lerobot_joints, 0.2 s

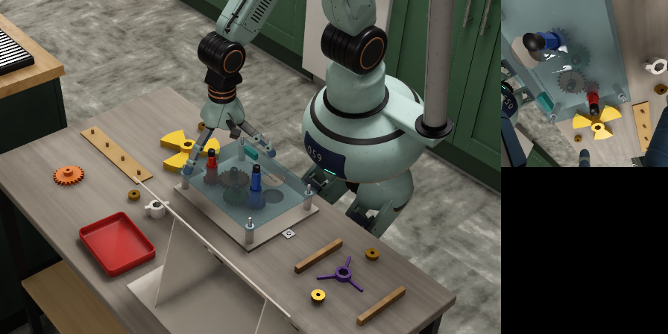R joints 0 5 122 0 42 51, 362 1 108, -1 0 -100, 63 -78 -1, 142, tips 0 -109 127, 94 55 129, -94 55 129. Torso joints 165. Base. Camera 1171 1030 1115, -51 -59 -63, -77 64 2
{"j1.pos": -0.2, "j2.pos": 5.4, "j3.pos": 121.6, "j4.pos": -0.1, "j5.pos": 42.4, "j6.pos": 51.4, "grip.pos": 100, "thumb_x.pos": 0.0, "thumb_y.pos": -109.0, "thumb_z.pos": 127.5, "index_x.pos": 94.5, "index_y.pos": 54.8, "index_z.pos": 129.3, "middle_x.pos": -94.5, "middle_y.pos": 54.7, "middle_z.pos": 129.3, "t1.pos": 165.2, "forward.pos": 0.0, "left.pos": 0.0, "turn_left.pos": 0.0}

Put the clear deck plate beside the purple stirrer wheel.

{"j1.pos": -0.1, "j2.pos": 6.4, "j3.pos": 121.7, "j4.pos": -0.1, "j5.pos": 41.4, "j6.pos": 51.3, "grip.pos": 100, "thumb_x.pos": 0.0, "thumb_y.pos": -109.2, "thumb_z.pos": 127.3, "index_x.pos": 94.5, "index_y.pos": 53.8, "index_z.pos": 129.3, "middle_x.pos": -94.5, "middle_y.pos": 54.7, "middle_z.pos": 130.3, "t1.pos": 165.2, "forward.pos": -0.1, "left.pos": -0.1, "turn_left.pos": 0.0}
